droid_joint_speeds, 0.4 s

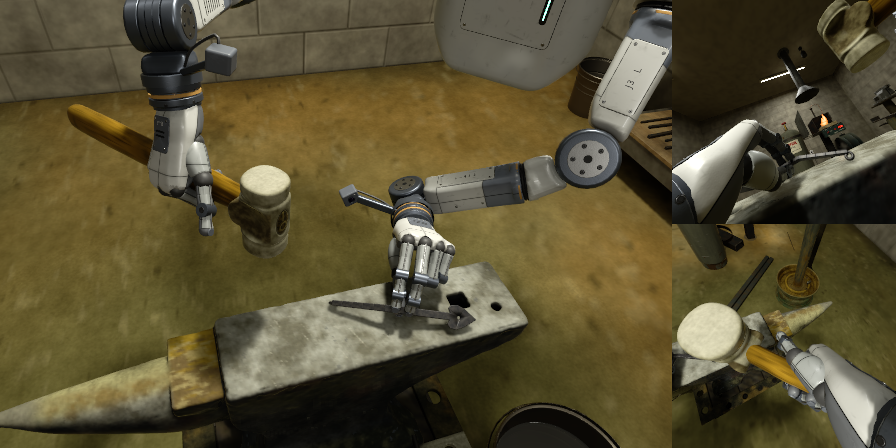R joints 55 48 -49 80 74 -80 36, 497 -222 103, -38 37 -85, 90 -8 -43, 0, tips 64 97 78, 21 32 76, 5 29 63, -11 29 57, -27 33 62. L joints 30 2 -92 62 -63 -103 124, 473 26 26, 87 27 -42, -34 -29 -89, 1, tips 15 -40 124, 24 -55 125, 6 -56 125, -10 -42 56, -22 -41 51. Torso joints 484. Camera 850 93 539, -64 -29 -71, -47 88 6

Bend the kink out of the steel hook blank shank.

[0.00, 0.00, 0.00, 0.00, 0.00, 0.00, 0.00, 1.00, 0.000, 0.000, 0.000, 0.000, 0.000, 0.000, 0.000, 0.000, 0.000, 0.000, 0.000, 0.000, 0.000, 0.000, 0.000, -0.02, -0.03, 0.00, -0.09, -0.01, 0.01, 0.10, 1.00, 0.002, 0.001, 0.002, 0.000, 0.000, 0.000, -0.001, 0.002, -0.003, -0.002, -0.004, -0.001, 0.000, 0.000, 0.000, 0.000]
